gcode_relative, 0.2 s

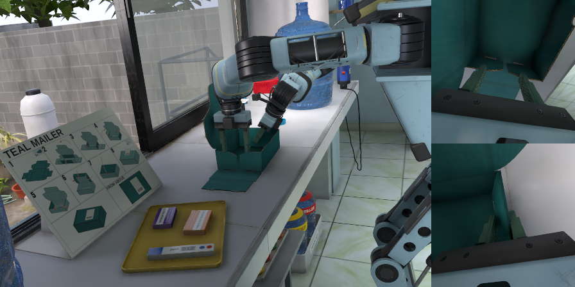R 534 -78 42, 57 -10 -82, 2 -99 13, 27. L 536 145 81, -1 1 -100, -100 1 1, 67. Base. Camera 62 1327 524, 40 -86 -31, -92 -38 -11

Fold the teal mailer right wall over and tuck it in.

T1 G91 G1 X-0.2 Y-3.7 Z-5.5 A-2.0 B-0.1 C0.2 S21.2
